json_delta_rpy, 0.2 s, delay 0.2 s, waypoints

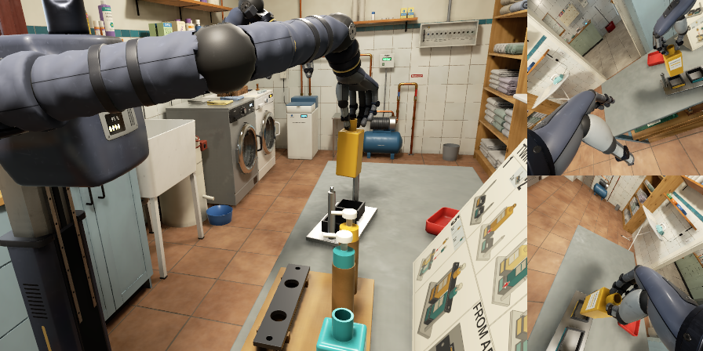R 586 201 250, 0 0 -100, 48 88 0, 17, tips 15 31 124, 21 62 125, 4 63 126, -13 58 122, -27 60 109. L 417 446 346, 0 0 -100, -100 0 0, 96, tips 15 12 123, 21 -106 124, 4 -106 125, -13 -107 122, -28 -104 102. Base. Camera 543 -687 425, -18 93 -32, 98 17 -5

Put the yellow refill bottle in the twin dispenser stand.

{"right": {"position": {"x": 0.0, "y": -0.7, "z": -64.4}, "rotation": {"roll": -0.7, "pitch": -1.9, "yaw": 0.0}, "grip": 0.01, "thumb": {"thumb_x": 0.1, "thumb_y": 6.5, "thumb_z": -1.8}, "index": {"index_x": 0.5, "index_y": -3.6, "index_z": -1.2}, "middle": {"middle_x": 0.6, "middle_y": -4.6, "middle_z": -2.1}, "ring": {"ring_x": 0.0, "ring_y": -0.1, "ring_z": 0.0}, "little": {"little_x": 0.1, "little_y": -0.2, "little_z": 0.0}}, "left": {"position": {"x": 0.1, "y": 0.1, "z": -0.1}}, "base": {"forward": 0.2, "left": 0.0, "turn_left": 0.0}}
